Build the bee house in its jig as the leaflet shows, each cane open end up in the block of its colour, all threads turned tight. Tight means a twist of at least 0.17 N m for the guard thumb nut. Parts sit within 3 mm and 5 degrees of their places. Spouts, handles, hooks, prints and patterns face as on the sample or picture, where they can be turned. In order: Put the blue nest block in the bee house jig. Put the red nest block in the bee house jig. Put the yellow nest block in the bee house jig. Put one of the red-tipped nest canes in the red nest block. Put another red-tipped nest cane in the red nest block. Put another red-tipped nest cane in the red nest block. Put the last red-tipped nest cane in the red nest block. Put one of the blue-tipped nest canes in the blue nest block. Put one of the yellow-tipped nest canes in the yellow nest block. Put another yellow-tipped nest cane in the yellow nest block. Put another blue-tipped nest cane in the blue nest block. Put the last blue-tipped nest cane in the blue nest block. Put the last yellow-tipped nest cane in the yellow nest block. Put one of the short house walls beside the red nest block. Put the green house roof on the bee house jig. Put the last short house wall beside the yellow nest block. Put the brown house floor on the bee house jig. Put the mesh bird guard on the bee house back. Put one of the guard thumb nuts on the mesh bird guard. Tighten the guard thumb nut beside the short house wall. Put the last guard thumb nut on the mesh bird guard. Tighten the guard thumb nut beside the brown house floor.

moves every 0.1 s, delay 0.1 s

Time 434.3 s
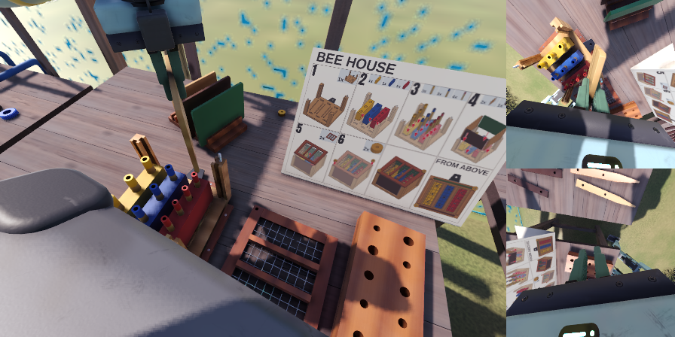C552 R617547254500600500503500400014e627515181 L469553324500600499596501529008e397524317 E529552

L507497480500519499500
L507498480499519499500
L506499482499519500500
L506500484500518500500
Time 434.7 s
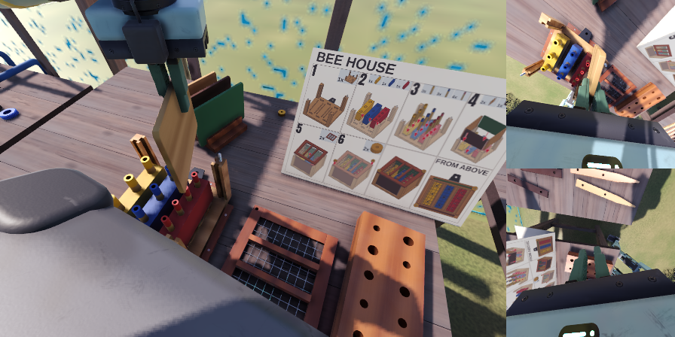C552 R617547254500600500503500400014e627515181 L472552314500600499600500497008e400523319 E529552

L505500485500518500500
L505501485500518500500
L506503482500516500500
L507506480499512500500e508495502
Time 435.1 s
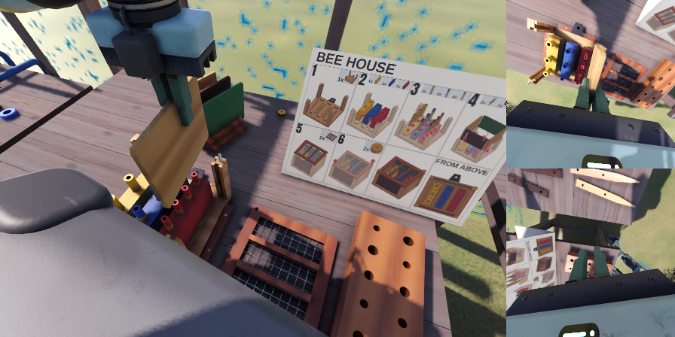C552 R617547254500600500503500400014e627515181 L474553307500600499596500471008e403523320 E529552

L505514484499506500500
L503521490
L501520496
L500514499
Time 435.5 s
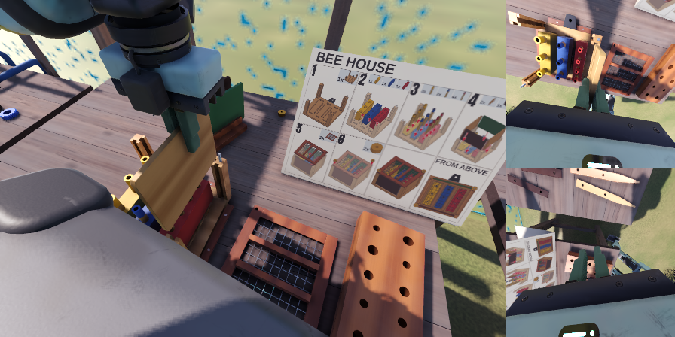C552 R617547254500600500503500400014e627515181 L476560302500600499594500466008e404523321 E529552

L500508500
hold
hold
L500500501
hold
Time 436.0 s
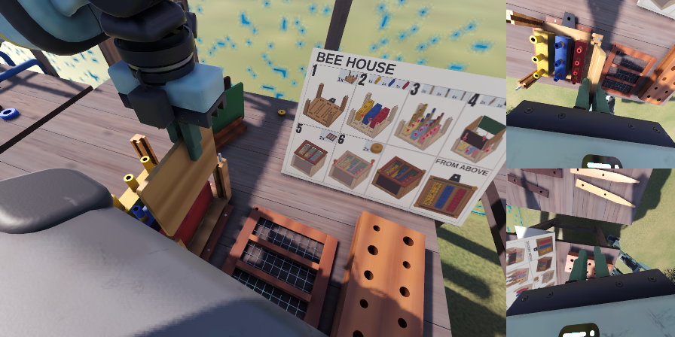C552 R617547254500600500503500400014e627515181 L476563302500600498594500466008e403525321 E529552

L500500500
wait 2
L500499499501500500500
L499499498502500499500
L499502498
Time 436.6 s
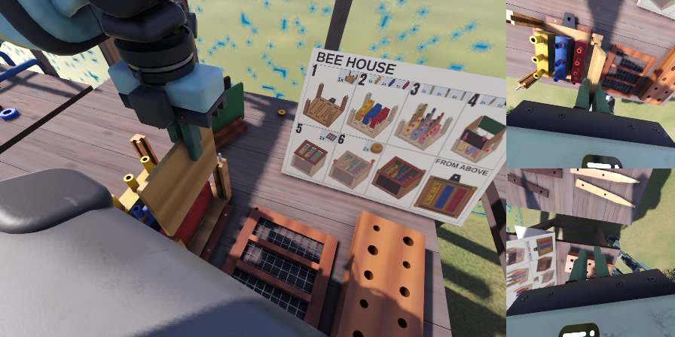C552 R617547254500600500503500400014e627515181 L476563302500600499594500466008e403525321 E529552

L500504499
L500506500
L500507500
L500511500
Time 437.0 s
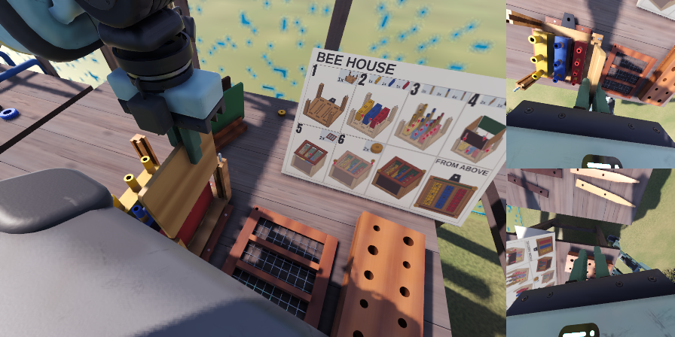C552 R617547254500600500503500400014e627515181 L476564301501600500594499466008e403526321 E529552

L500516500
L500525500
L500532500
L500534500e498512500
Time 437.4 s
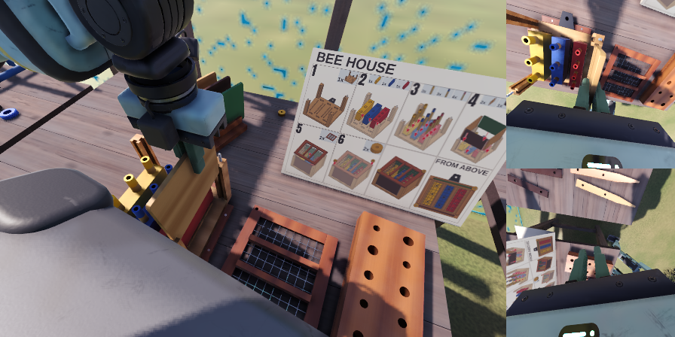C552 R617547254500600500503500400014e627515181 L476572302501600500594499466008e402530322 E529552

L500534500
L500533500
L500532501
L500525501
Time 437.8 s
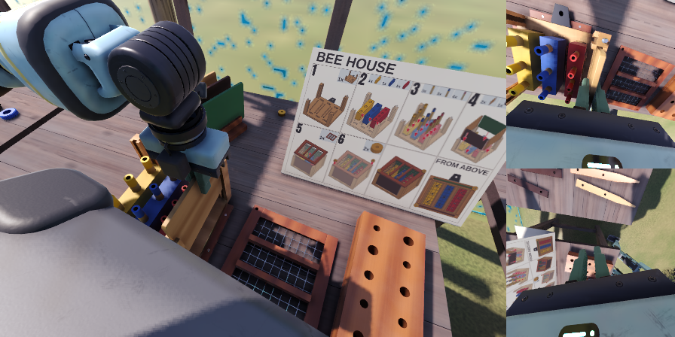C552 R617547254500600500503500400014e627515181 L476586301501600500594499466008e401536322 E529552

L500518500
L500511500
L500506500
L500502500
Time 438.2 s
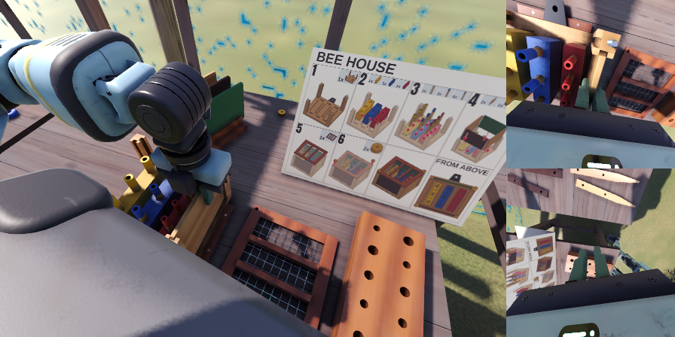C552 R617547254500600500503500400014e627515181 L476595301501600500594499466008e401540322 E529552

hold
hold
L500500500501500500511
hold
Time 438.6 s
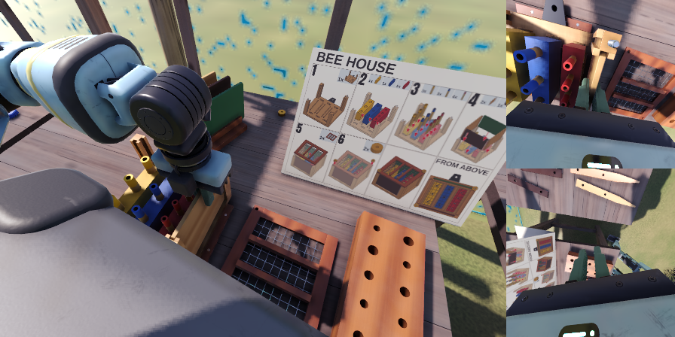C552 R617547254500600500503500400014e627515181 L476595301501600500594499466010e401541322 E529552

hold
hold
L500492500
L500478500
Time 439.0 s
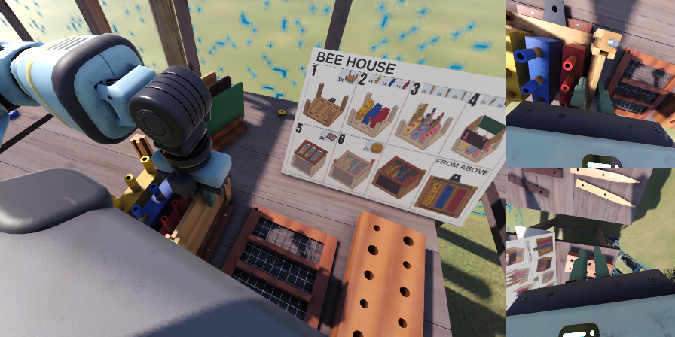C552 R617547254500600500503500400014e627515181 L475595301501600500594499466019e401541322 E529552

L500465503
L500456509e499478498
L499462513499496500500
L499479513499488500500
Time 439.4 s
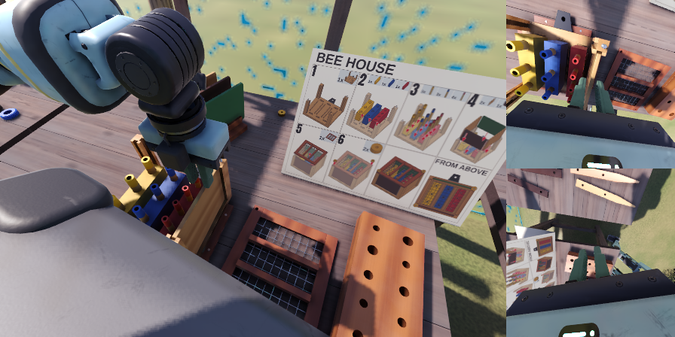C552 R618547254500600501503501400014e627516181 L476580305501600501594499466019e401535322 E529552

L499494511500482501500
L499497511500481501500
L499498512500481500500
L499498513500481500500
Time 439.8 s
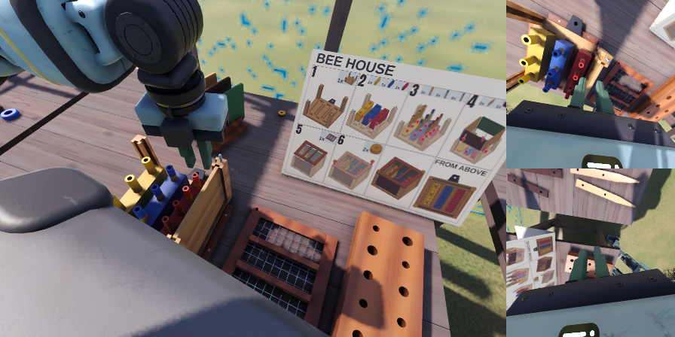C552 R618548254500600500503500400014e627516181 L475577310500600500600500491019e400533321 E529552

L499499513500482500500
L499499513500481500500
Re499500500 L499500514500481500500e498497499
L499500515500481500500
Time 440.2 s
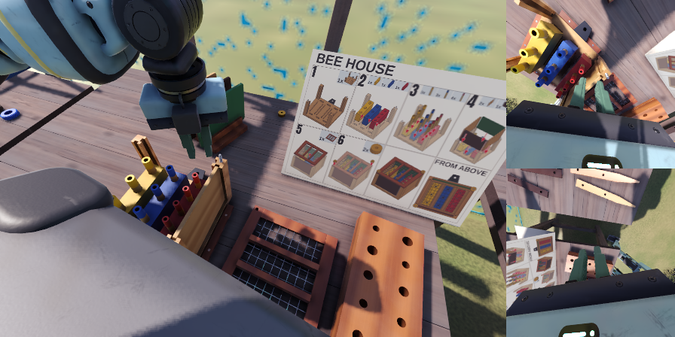C552 R618547254500600500503500400014e627516181 L475576315500600500598500520019e399533321 E529551

L499500515500481500500
L499500516500482500500
L499501516500482500500
L499501516500481500500
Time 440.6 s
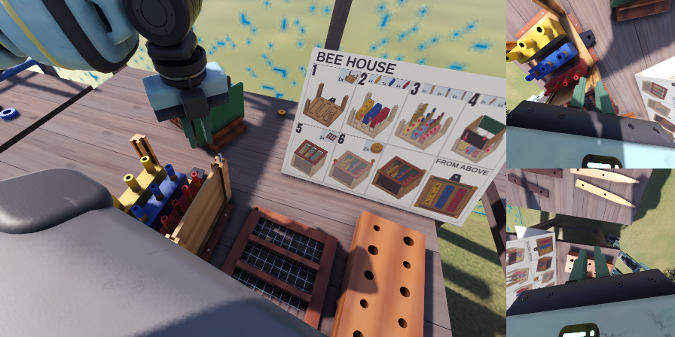C552 R617546254500600501503501400014e627515181 L474575322500600500589500546019e399532320 E529552

L498501516500481501500
L498500516500481501500
L499500515500481500500
L500500515500481500500e501498500
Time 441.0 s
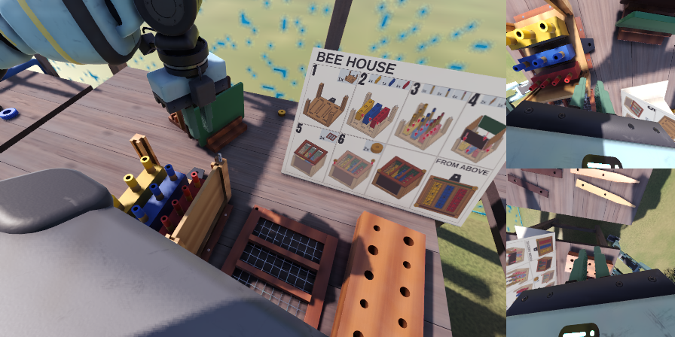C552 R617546254500600500503500400014e627515181 L474576329499600499571501570019e399532320 E529552

L499500516500482500500e501497500
L499500516501482500500e500498500
L499501516501481500500e502500501
L499500516500481500500e503498501
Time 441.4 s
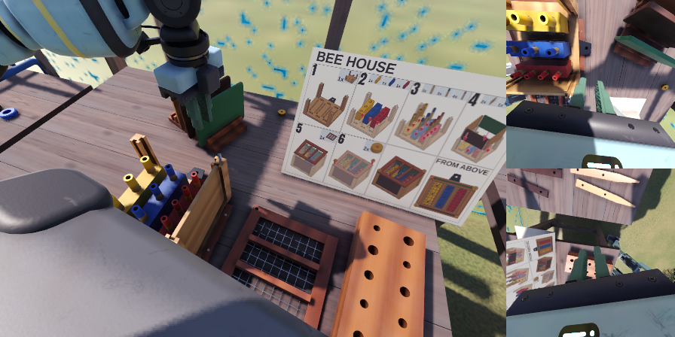C552 R617546254500600500503500400014e627515181 L474576337499600499545501589019e400532320 E529552

L499501512500486500500e502500501
L500500506
L500500501500499500500
L500499499500500500500
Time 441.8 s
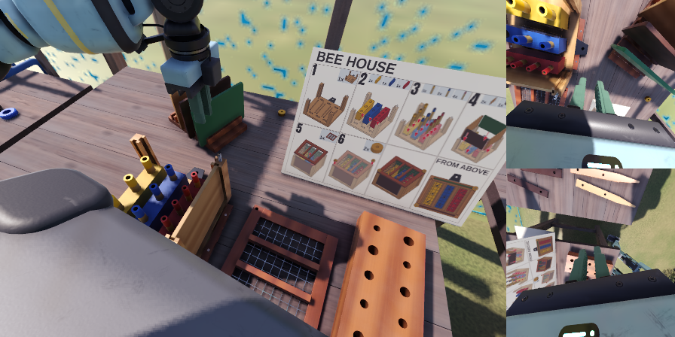C552 R617546254500600500503500400014e627515181 L473576340500600499534501594019e400531321 E529552

hold
L500500500
L500500504500496500500
L500500510500488500500
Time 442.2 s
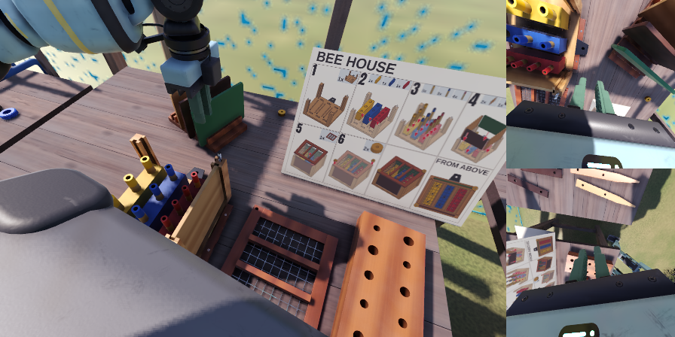C552 R617546254500600500503500400014e627515181 L473576340500600499533501594019e400531321 E529552

L499501514500483500500
L499501516500481500500
L499501516500481500500
L499501516500481500500
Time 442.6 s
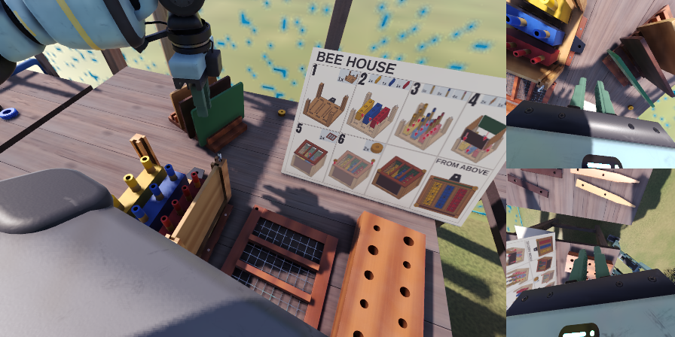C552 R617546254500600500503500400014e627515181 L473576346500600499508501600019e401532321 E529552

L499500516500481500500
L499500516500481500500e505496500
L499500515500481500500
L499500514501482500500
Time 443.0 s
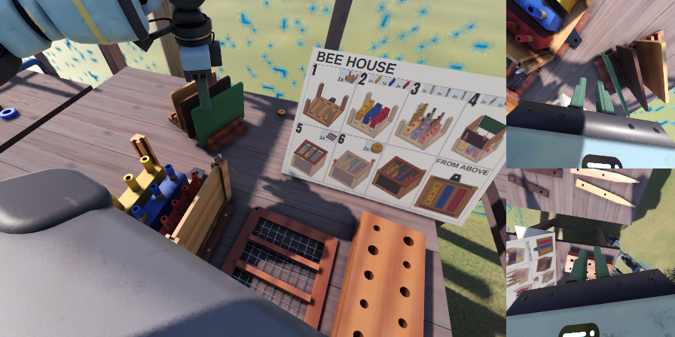C552 R617546254500600500503500400014e627515181 L473576354500600498476502597019e404531322 E529552

L499501514501482500500
L499501513500481500500
L500501512500481500500
L500501511500482500500
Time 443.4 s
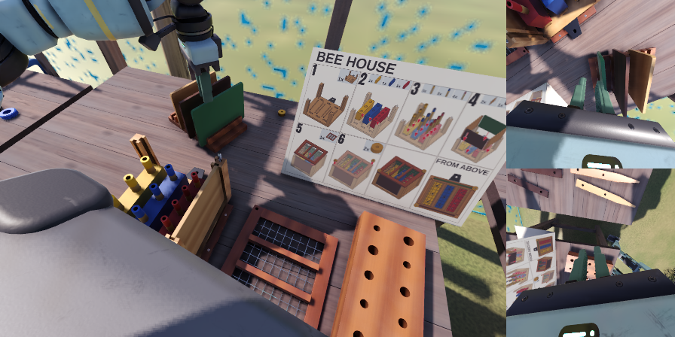C552 R617546254500600500503500400014e627515181 L472576359500600499453501588019e405531323 E529552

L500501510500482500500
L499501510500482500500
L499503512500485500500
L499507517500489500500e505499502
